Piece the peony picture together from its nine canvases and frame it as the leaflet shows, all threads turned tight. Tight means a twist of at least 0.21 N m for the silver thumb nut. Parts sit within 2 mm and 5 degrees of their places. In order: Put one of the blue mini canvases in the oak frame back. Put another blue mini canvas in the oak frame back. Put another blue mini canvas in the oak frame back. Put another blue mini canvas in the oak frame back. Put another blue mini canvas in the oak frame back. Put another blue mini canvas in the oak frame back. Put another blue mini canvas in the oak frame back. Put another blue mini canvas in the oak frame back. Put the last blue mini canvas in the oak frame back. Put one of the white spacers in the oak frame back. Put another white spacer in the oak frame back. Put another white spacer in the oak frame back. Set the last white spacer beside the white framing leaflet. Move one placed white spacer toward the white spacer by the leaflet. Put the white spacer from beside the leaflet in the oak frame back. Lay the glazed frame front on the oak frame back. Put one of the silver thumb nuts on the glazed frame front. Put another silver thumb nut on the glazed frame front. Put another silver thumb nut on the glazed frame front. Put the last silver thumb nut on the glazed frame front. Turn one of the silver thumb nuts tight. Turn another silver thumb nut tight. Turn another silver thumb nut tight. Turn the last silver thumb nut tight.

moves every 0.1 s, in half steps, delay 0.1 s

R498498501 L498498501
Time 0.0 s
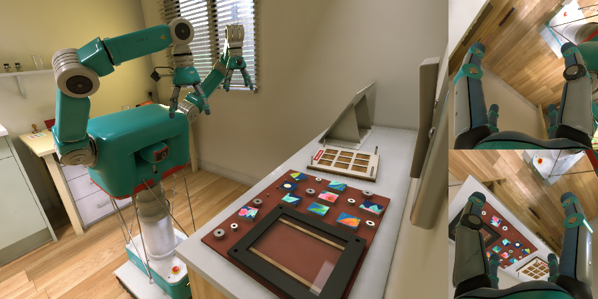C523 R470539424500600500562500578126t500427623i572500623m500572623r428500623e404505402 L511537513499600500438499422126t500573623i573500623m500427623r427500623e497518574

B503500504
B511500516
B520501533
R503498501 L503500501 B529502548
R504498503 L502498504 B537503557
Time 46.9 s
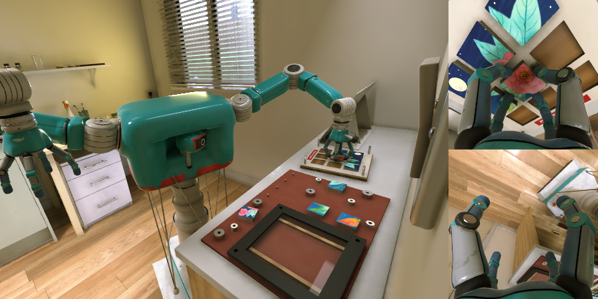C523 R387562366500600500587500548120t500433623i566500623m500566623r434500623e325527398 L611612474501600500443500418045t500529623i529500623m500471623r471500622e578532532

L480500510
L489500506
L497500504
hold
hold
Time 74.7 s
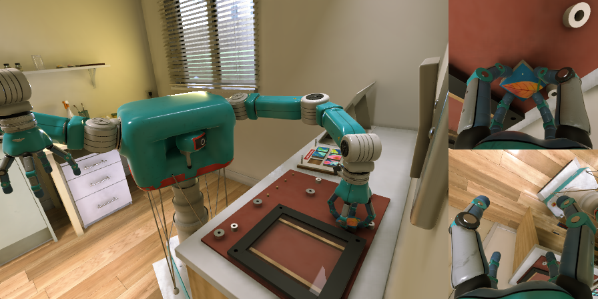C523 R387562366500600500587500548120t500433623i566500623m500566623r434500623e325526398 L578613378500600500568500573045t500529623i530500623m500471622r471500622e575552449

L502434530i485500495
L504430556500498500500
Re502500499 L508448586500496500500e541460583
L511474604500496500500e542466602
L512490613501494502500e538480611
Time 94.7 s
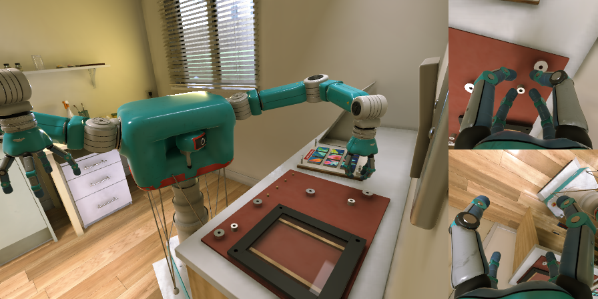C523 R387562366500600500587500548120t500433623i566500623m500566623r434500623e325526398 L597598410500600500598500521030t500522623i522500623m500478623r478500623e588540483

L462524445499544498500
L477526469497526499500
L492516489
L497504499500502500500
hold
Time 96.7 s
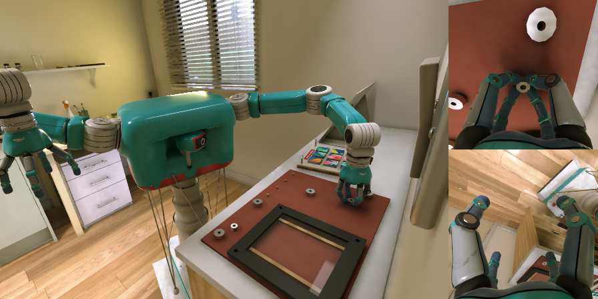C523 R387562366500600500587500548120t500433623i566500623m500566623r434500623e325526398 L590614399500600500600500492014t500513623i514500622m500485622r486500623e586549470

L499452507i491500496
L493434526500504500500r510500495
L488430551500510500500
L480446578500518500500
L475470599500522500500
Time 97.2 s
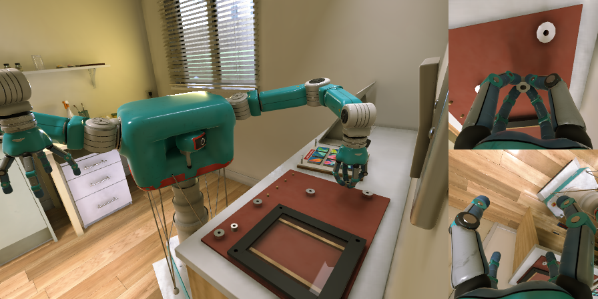C523 R387562366500600500587500548120t500433623i566500623m500566623r434500623e325526398 L588600407500600500599500486014t500513622i513500622m500486622r486500622e587543477

L473488609501522502500
L471496610501524502500t500491496i489500495m500512494r512500494
L471498610501524502500t500490495i487500494m500514493r514500493
L473496609500524500500i487500493m500515492r515500492
L473496609500524500500m500514493r514500492
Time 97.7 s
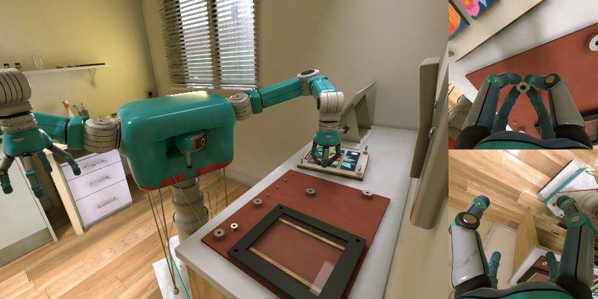C523 R387562366500600500587500548120t500433623i566500623m500566623r434500623e325526398 L581598437500600500594500465013t500513622i513500622m500486622r486500622e588537505

L473498609501524502500t500492496i490500495m500511494r511500494
L475500603501522502500t500494497i493500497m500509496r508500496
L476502593500520500500m500508496
L482504570500516500500e458490562
L487506545501510502500
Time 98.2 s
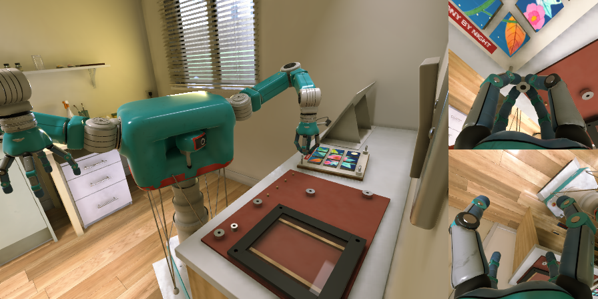C523 R387562366500600500587500548120t500433623i566500623m500566623r434500623e325526398 L574598464500600499584499446014t500513623i513500622m500485622r486500622e576530533

L494504523
hold
hold
hold
L502508499
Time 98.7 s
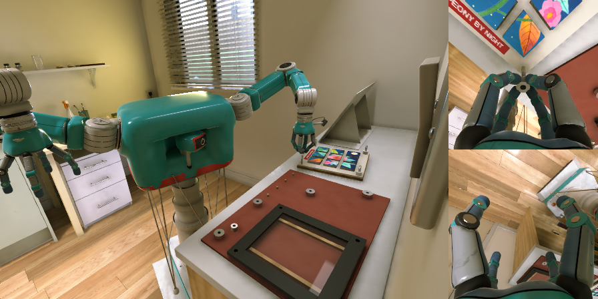C523 R387562366500600500587500548120t500433623i566500623m500566623r434500623e325526398 L573599468499600500583500444014t500513622i513500622m500485622r486500622e572530539

L502518499
L502518499
L501512502
hold
L500500500
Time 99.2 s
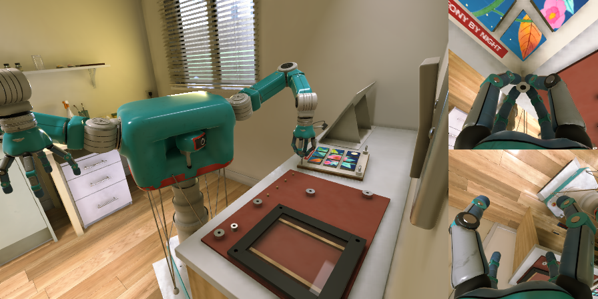C523 R387562366500600500587500548120t500433623i566500623m500566623r434500623e325526398 L573603468499600500583500444014t500513622i513500622m500485622r486500622e573530538

hold
hold
L500514500
L500530500499502498500
L500534500
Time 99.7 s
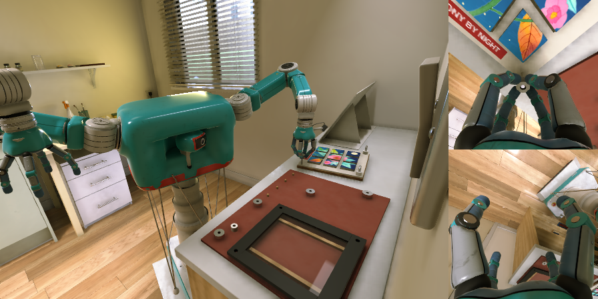C523 R387562366500600500587500548120t500433623i566500623m500566623r434500623e325526398 L573606468500600500583500444014t500513622i513500622m500485622r486500622e574530537

L501530502t500496498i494500497m500507497r506500497
L501518502t500499499i498500499m500502499r502500499
Lt500501500i501500500m500499500r499500500
Lt500502500i502500500m500498500r498500500
Lt500503500i503500500m500497500r497500500
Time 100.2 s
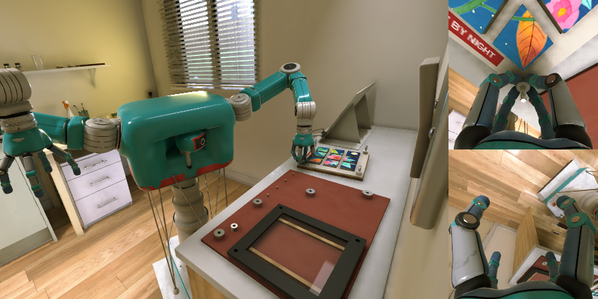C523 R387562366500600500587500548120t500433623i566500623m500566623r434500623e325526398 L573611468500600499582500443017t500514623i514500622m500484623r484500623e575531535

L500494500t500503500i504500500m500497500r497500500
L500488500i503500500
L498470501t500503500i503500500m500499500
L498452501m500499500r499500500
L500442500t500502500i502500500r499500500
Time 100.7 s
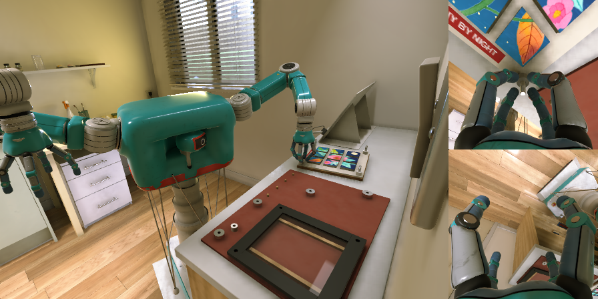C523 R387562366500600500587500548120t500433623i566500623m500566623r434500623e325526398 L573607468500600499582499443024t500518623i518500622m500481623r481500623e574530536

L500442500i501500501
L498462501501498502500t500501501i501500501m500499501
hold
hold
hold
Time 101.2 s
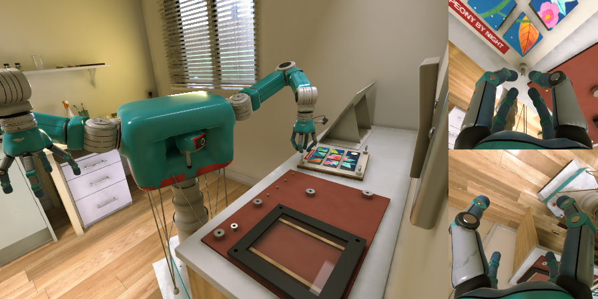C523 R387562366500600500587500548120t500433623i566500623m500566623r434500623e325526398 L573598468500600500583500444027t500520623i520500623m500480623r480500623e572529539

L501498502 B500500501
B498500510
B494500523
B493500530
R499496503 B495501524
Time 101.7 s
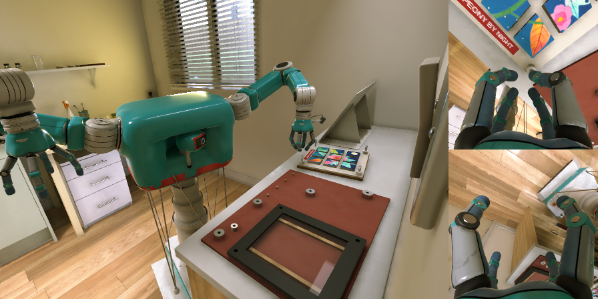C523 R390562365500600500585500552120t500433623i566500623m500566623r434500623e327526395 L572598474499600500585500447027t500520624i520500623m500480623r480500623e569529543

hold
R501500497
hold
hold
hold
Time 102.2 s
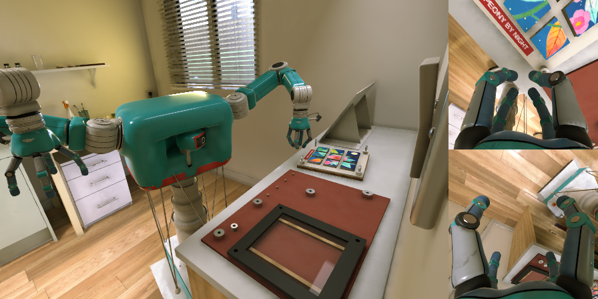C523 R393562364500600500584500554120t500433623i566500623m500566623r434500623e329526391 L571598479500600500586500450027t500520624i520500623m500480623r480500623e566529549

R500498500
hold
hold
hold
L489498479500508500500t500502500i502500500m500498500r497500501 B500500500
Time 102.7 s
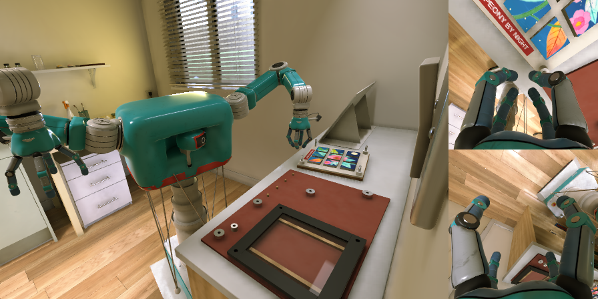C523 R393562364500600500584500554120t500433623i566500623m500566623r434500623e329526391 L572598479500600500586500450027t500520624i520500623m500480623r480500623e566529549

L476498454500516500500
L461498430500524500500
L447496414500532500500r499500500
L440496406500536500500
L435498402500538500500
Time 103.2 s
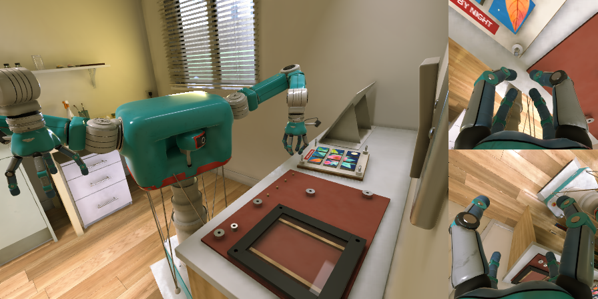C523 R393562364500600500584500554120t500433623i566500623m500566623r434500623e329526391 L562598462499600500574501432031t500522624i522500623m500478623r478500624e576532535

L432498403500538500500e539516368
L428498405497538499500
L426498406497538499500
L427498407500538500500
L425498408500538500500
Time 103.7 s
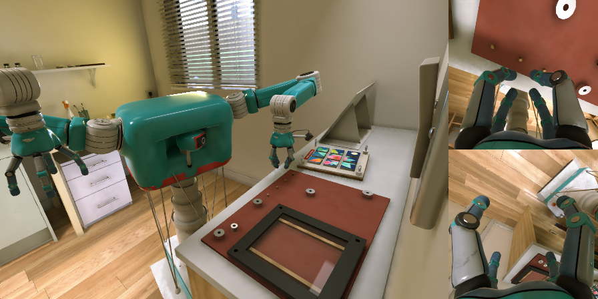C523 R393562364500600500584500554120t500433623i566500623m500566623r434500623e329527391 L543598436500600500544500410031t500522624i522500623m500478624r478500623e585538498

L423498407498538501500
L425496408498538501500
L428496409500538500500e448502390
L426498410500538500500
L423498409497538499500
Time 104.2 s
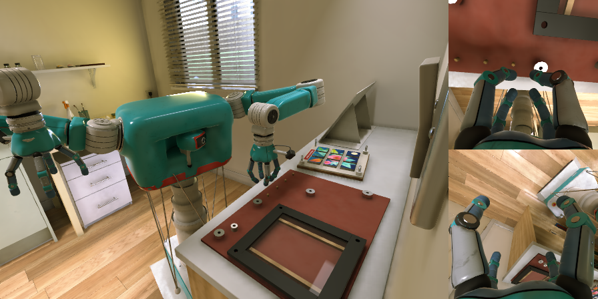C523 R393561364500600500584500554120t500433623i566500623m500566623r434500623e329526391 L523598410500600501509501400031t500522624i522500623m500478624r478500623e575541463

L426500410497536499500
L428500409498536501500
L430506415500536500500
L439514424499532498500
L457522447497522499500
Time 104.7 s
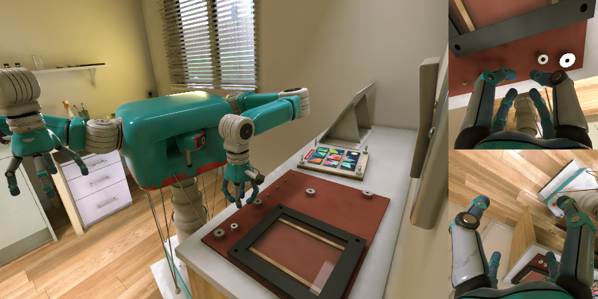C523 R393562364500600500584500554120t500433623i566500623m500566623r434500623e329526391 L503599385500600501475501403031t500522624i522500623m500478624r478500623e554544439

L476526469498514501500
L491516489
L497504499
hold
hold
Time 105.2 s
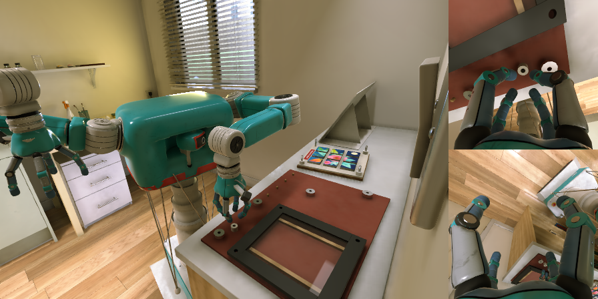C523 R393562364500600500584500555120t500433623i566500623m500566623r434500623e329526391 L498604379500600501466501406031t500522624i522500623m500478624r478500623e545547433

L502508499
L503522497498500501500
L503532497
L502534499t500495500i496500500m500505500r505500500
L500528500t500494500i495500500m500506500
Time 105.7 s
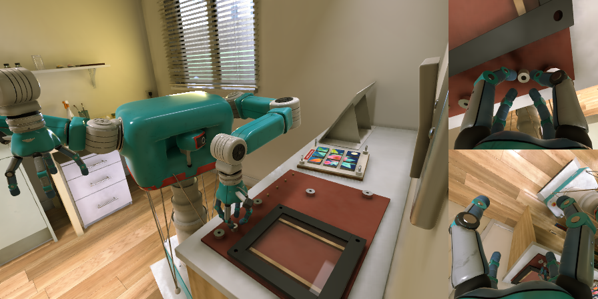C523 R393562364500600500584500554120t500433623i566500623m500566623r434500623e329526391 L499610378500600500466500406031t500522624i522500623m500478624r478500623e545550433

L500520500t500494500i495500500r506500500
L500510500t500495500i494500500m500506500r506500500
Lt500497498i496500498m500505498r505500498
Lt500493497i490500496m500510496r510500496
L499496503t500497499i497500499m500504499r503500499
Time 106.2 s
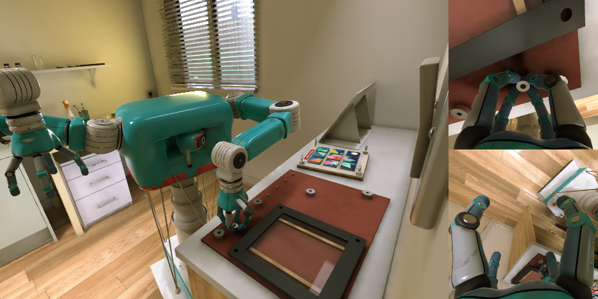C523 R393562364500600500584500554120t500433623i566500623m500566623r434500623e329526391 L499614378500600500466500406016t500515623i515500623m500485623r485500623e545553433

Lt500495498i494500498m500508497r507500497
Lt500492496i489500495m500512494r512500494
L500492500t500494497i493500496m500509495r508500496
L501472502t500495498i494500497m500507496r507500497
L503450507t500496498i495500498m500506497r506500497
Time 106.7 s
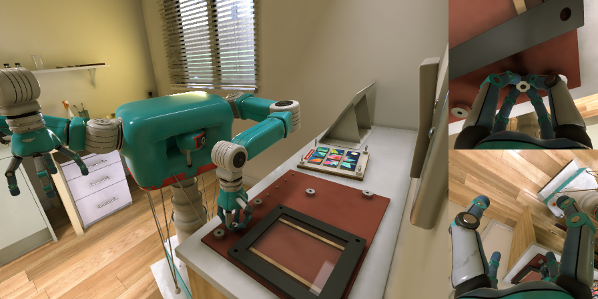C523 R393562364500600500584500554120t500433623i566500623m500566623r434500623e329526391 L499613378500600500466500406014t500513623i514500622m500486623r486500623e545552433

L518434527
L537430549500502500500
L555448572500504500500
L566474587500506500500
L571492593502506499500t500494497i492500496m500509496r508500496
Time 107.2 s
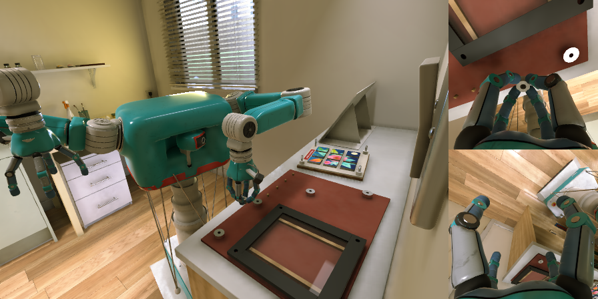C523 R393562364500600500584500555120t500433623i566500623m500566623r434500623e329526391 L508598391500600499464499407015t500514623i514500623m500486623r486500623e556544441

L574496595502506499500t500493497i491500496m500510496r509500496
L572498595503506501500
L572498595501504502500i491500496m500510495r510500496
L574498595500504500500r509500496
L571496593502506499500t500494497i492500496m500509495e542486612
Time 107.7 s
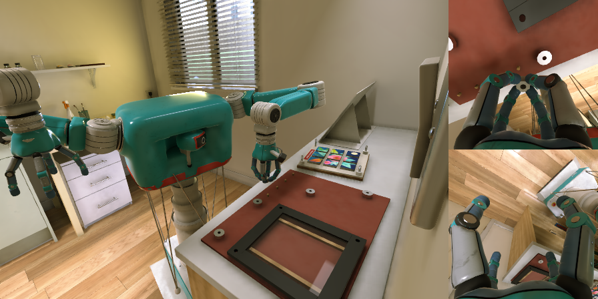C523 R393562364500600500584500555120t500433623i566500623m500566623r434500623e329526391 L529598417500600499460499408014t500513623i514500622m500486623r486500623e577543466

L571496593502506499500t500495498i495500497m500507497r506500497
L572496595502506499500t500497498i496500498m500505498r504500498
L574498595500506500500
L574498595500504500500
L572498595502504499500t500495498m500506497r506500497
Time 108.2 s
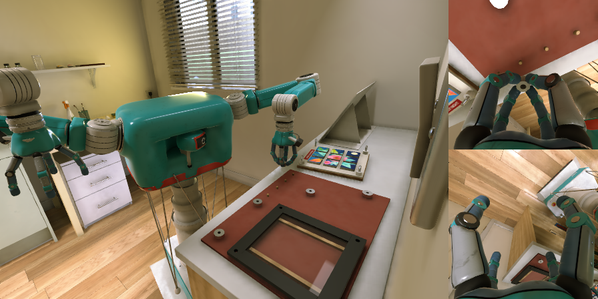C523 R394562364500600500584500555120t500433623i566500623m500566623r434500623e329527391 L547598440500600499455499411015t500514623i514500622m500486623r486500623e586540501

L572498595502506499500t500494498i493500497m500508496r508500497
L574498595500506500500m500509496
L574498595500506500500
L574498595502506499500m500508497
L574498595502506499500t500496498i495501498m500507497r506501497
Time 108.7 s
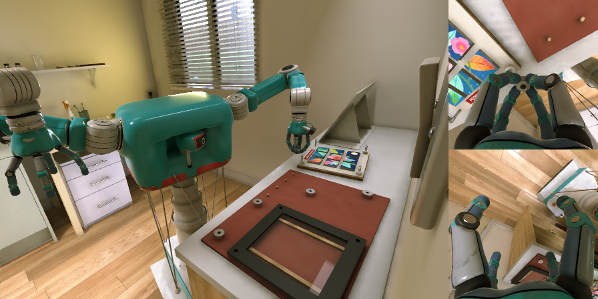C523 R393562364500600500584500555120t500433623i566500623m500566623r434500623e329527391 L569598469500600499450499413014t500513623i514500622m500486623r486500623e575533537

L574496596i496501498m500506497r505501497
L573496597500504500500i496501499m500505498r504501498e440480559
L572498595502506499500i496501499r504501498e451488547
L574500594501508497500r505501498e458490534
L569502590t500497498i496501498r505501498e465492526
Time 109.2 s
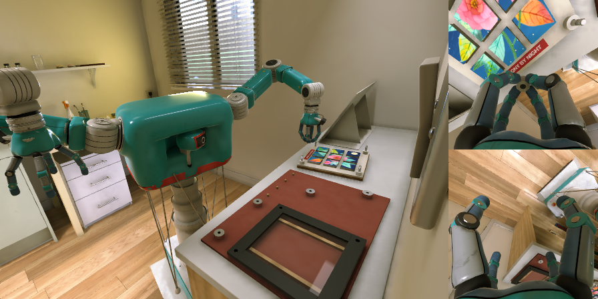C523 R393562364500600500584500554120t500433623i566500623m500566623r434500623e329526391 L589598495500600500446500416015t500514623i514500623m500485623r486500623e558526555

L562500582500504500500e477496517
L548504564502504499500e489498509
L532508543502504499500
L515504520t500495499i495501498m500507497r506501498
Lt500495498i494501497m500508496r507501497
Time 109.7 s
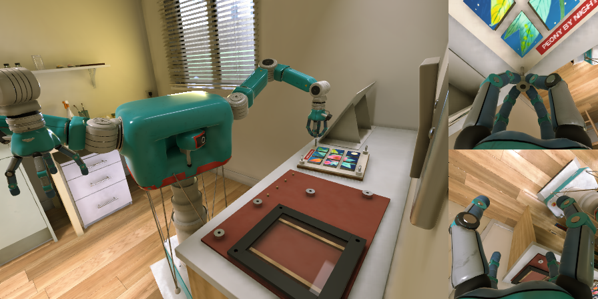C523 R393562364500600500584500554120t500433623i566500623m500566623r434500623e329526391 L602599512500600500443500418015t500514623i514500623m500485623r486500623e553525560

Li494501497r507501497
L500496500t500496498i495501498m500507497r506501498
Li496501499m500505498r505501498
Li496501499r505501498
Lt500497499i497501499m500504498r503501498
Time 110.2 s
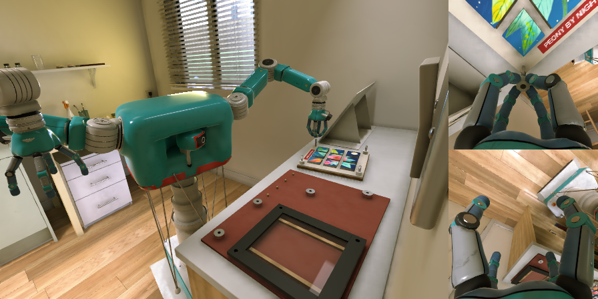C523 R393562364500600500584500554120t500433623i566500623m500566623r434500623e329526391 L602599512500600500443500418015t500514623i514500623m500486623r486500623e553525560

Lt500499499i499500499m500502499r501500499
L500496500t500501500i501500500m500499500r499500500
Lt500502500i502500500m500498500r498500500
L500496500t500503500i503500500m500497500r497500500
L500494500t500504500i504500500m500496500r496500500
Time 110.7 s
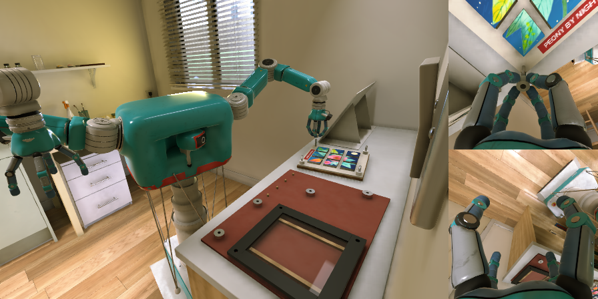C523 R393562364500600500584500554120t500433623i566500623m500566623r434500623e329526391 L602599512500600500443500418018t500515623i516500623m500484624r484500623e553525560

L500492500t500506500i505500500m500495500r494500500
L498492501
Li503500500r497500500
hold
hold
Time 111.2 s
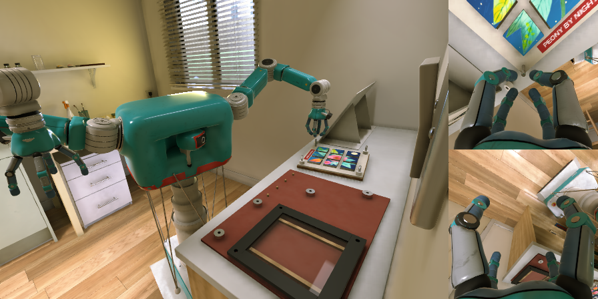C523 R393562364500600500584500554120t500433623i566500623m500566623r434500623e329526391 L602598512500600500443500418029t500522623i521500623m500479623r478500623e552525560

hold
hold
hold
L491498484i501500500m500499500
L478498464
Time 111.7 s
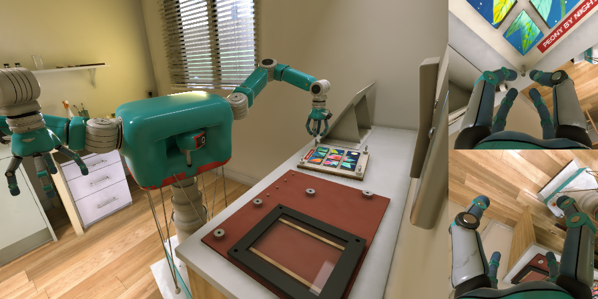C523 R393562364500600500584500554120t500433623i566500623m500566623r434500623e329526391 L602598512500600500443500418030t500522623i521500623m500479623r478500623e552525560

L465498443
L456496428
L449496418
L445498413
L444498411
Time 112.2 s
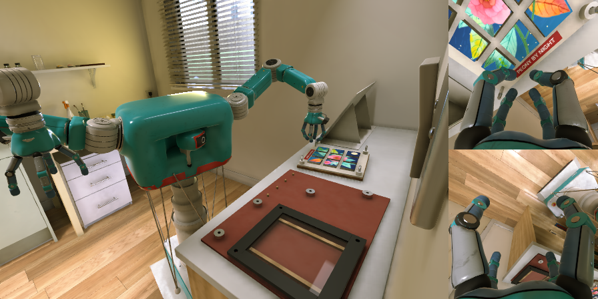C523 R393562364500600500584500554120t500433623i566500623m500566623r434500623e329526391 L592598496500600500443500418031t500522623i522500623m500478623r478500623e558525556

L445500413
L450502419498500501500
L456506428
L466510447
L478512468
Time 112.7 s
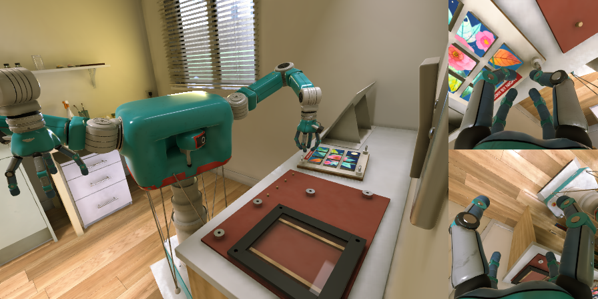C523 R393562364500600500584500554120t500433623i566500623m500566623r434500623e329526391 L577599471500600500443500418031t500522623i522500623m500478623r478500623e571530543

L490508487
hold
L500498500
hold
L498500501
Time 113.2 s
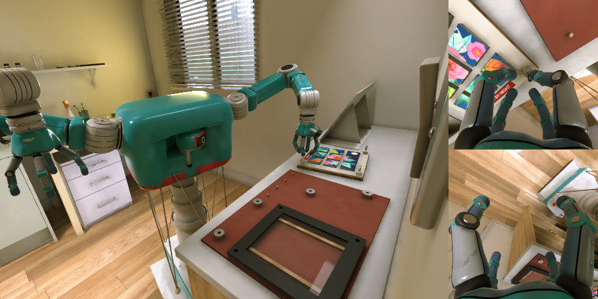C523 R393562364500600500584500554120t500433623i566500623m500566623r434500623e329526391 L575601469500600500443500418031t500522623i522500623m500478623r478500623e574532539

L494510501
L487520501
L487530501
L491536500t500495500i496500500m500505500r504500500
L496532500i495500500m500506500r505500500
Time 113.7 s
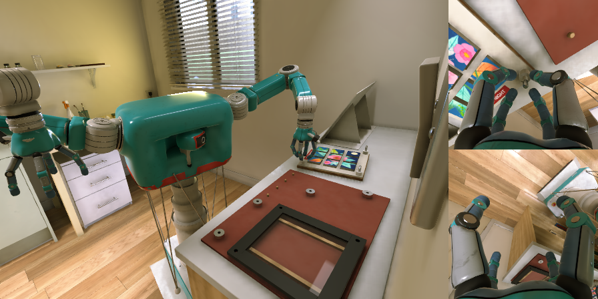C523 R393562364500600500584500554120t500433623i566500623m500566623r434500623e329526391 L573607468500600500443500418030t500522623i522500623m500478623r478500623e575533538

L498522501t500495500r505500500
L498510501t500495500i495500500m500506500r505500500
Lt500499499i499500499m500502499r501500499
Lt500495498i493500497m500507497r507500497
Lt500492496i489500495m500512494r512500494
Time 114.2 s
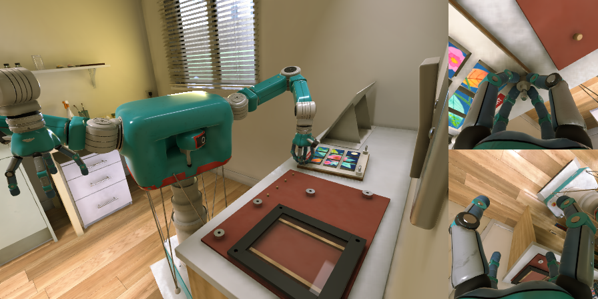C523 R393562364500600500584500554120t500433623i566500623m500566623r434500623e329526391 L573611468500600500443500418017t500515623i517500623m500485623r484500623e576534536

hold
hold
L501474502
L506450508
L523440534
